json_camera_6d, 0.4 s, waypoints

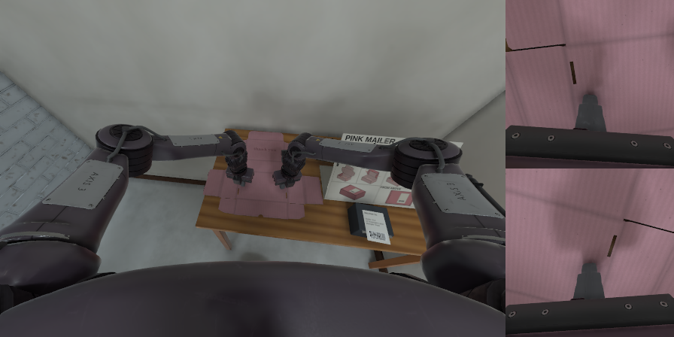R 138 83 789, -6 53 85, 97 -18 18, 0. L -47 71 797, 7 53 85, 96 21 -20, 0. Base. Head 0 55. Camera 711, 0 -57 -82
{"right": {"position": [0.138, 0.083, 0.789], "rotation": [-0.243, -0.830, 0.502, 0.968, -0.176, 0.178], "gripper": 0.000}, "left": {"position": [-0.047, 0.071, 0.797], "rotation": [0.283, -0.824, 0.491, 0.957, 0.206, -0.205], "gripper": 0.000}, "base": [0.000, 0.000, 0.000], "head": [0.001, 0.960]}

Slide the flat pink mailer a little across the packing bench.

{"right": {"position": [0.112, 0.111, 0.776], "rotation": [-0.324, -0.806, 0.495, 0.944, -0.240, 0.227], "gripper": 0.000}, "left": {"position": [-0.074, 0.112, 0.775], "rotation": [0.203, -0.833, 0.515, 0.977, 0.136, -0.165], "gripper": 0.000}, "base": [0.000, 0.000, 0.000], "head": [-0.001, 0.959]}
